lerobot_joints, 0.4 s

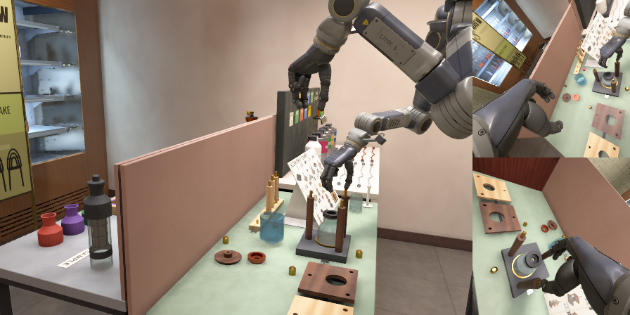R joints 54 22 -109 94 10 -52 19, 374 19 209, -1 0 -100, 76 65 -1, 51, tips 13 13 123, 24 80 125, 6 79 125, -10 40 66, -22 39 59. L joints 78 56 -49 100 79 -100 -34, 417 369 503, 0 0 -100, -77 64 0, 51, tips 15 -14 125, 23 -80 126, 6 -80 125, -10 -40 66, -21 -39 60. Torso joints 789. Base. Camera 262 1254 559, 35 -91 -21, -93 -36 1
{"right_j1.pos": 54.4, "right_j2.pos": 22.1, "right_j3.pos": -109.5, "right_j4.pos": 94.4, "right_j5.pos": 9.7, "right_j6.pos": -51.6, "right_j7.pos": 19.2, "right_grip.pos": 54, "right_thumb_x.pos": 13.2, "right_thumb_y.pos": 13.0, "right_thumb_z.pos": 123.4, "right_index_x.pos": 24.2, "right_index_y.pos": 79.5, "right_index_z.pos": 125.4, "right_middle_x.pos": 6.3, "right_middle_y.pos": 79.3, "right_middle_z.pos": 124.9, "right_ring_x.pos": -9.7, "right_ring_y.pos": 40.0, "right_ring_z.pos": 66.1, "right_little_x.pos": -21.7, "right_little_y.pos": 39.5, "right_little_z.pos": 59.0, "left_j1.pos": 78.2, "left_j2.pos": 55.9, "left_j3.pos": -48.7, "left_j4.pos": 99.8, "left_j5.pos": 79.2, "left_j6.pos": -100.0, "left_j7.pos": -33.7, "left_grip.pos": 53, "left_thumb_x.pos": 15.5, "left_thumb_y.pos": -14.0, "left_thumb_z.pos": 124.7, "left_index_x.pos": 23.5, "left_index_y.pos": -79.6, "left_index_z.pos": 125.6, "left_middle_x.pos": 5.8, "left_middle_y.pos": -80.0, "left_middle_z.pos": 125.2, "left_ring_x.pos": -9.8, "left_ring_y.pos": -40.0, "left_ring_z.pos": 66.0, "left_little_x.pos": -21.5, "left_little_y.pos": -38.9, "left_little_z.pos": 59.6, "t1.pos": 789.2, "forward.pos": 0.0, "left.pos": 0.0, "turn_left.pos": 0.0}

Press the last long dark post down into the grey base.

{"right_j1.pos": 55.5, "right_j2.pos": 22.2, "right_j3.pos": -110.9, "right_j4.pos": 93.5, "right_j5.pos": 9.1, "right_j6.pos": -50.0, "right_j7.pos": 19.6, "right_grip.pos": 53, "right_thumb_x.pos": 15.9, "right_thumb_y.pos": 14.0, "right_thumb_z.pos": 125.0, "right_index_x.pos": 24.2, "right_index_y.pos": 79.6, "right_index_z.pos": 125.4, "right_middle_x.pos": 6.3, "right_middle_y.pos": 79.8, "right_middle_z.pos": 124.8, "right_ring_x.pos": -9.7, "right_ring_y.pos": 40.0, "right_ring_z.pos": 65.9, "right_little_x.pos": -21.5, "right_little_y.pos": 39.5, "right_little_z.pos": 59.0, "left_j1.pos": 78.0, "left_j2.pos": 56.2, "left_j3.pos": -48.6, "left_j4.pos": 99.7, "left_j5.pos": 79.3, "left_j6.pos": -100.0, "left_j7.pos": -33.6, "left_grip.pos": 53, "left_thumb_x.pos": 15.0, "left_thumb_y.pos": -14.5, "left_thumb_z.pos": 124.4, "left_index_x.pos": 23.4, "left_index_y.pos": -79.0, "left_index_z.pos": 125.6, "left_middle_x.pos": 5.8, "left_middle_y.pos": -80.1, "left_middle_z.pos": 125.1, "left_ring_x.pos": -9.9, "left_ring_y.pos": -39.9, "left_ring_z.pos": 65.9, "left_little_x.pos": -21.3, "left_little_y.pos": -38.9, "left_little_z.pos": 59.7, "t1.pos": 788.0, "forward.pos": 0.0, "left.pos": 0.0, "turn_left.pos": 0.0}
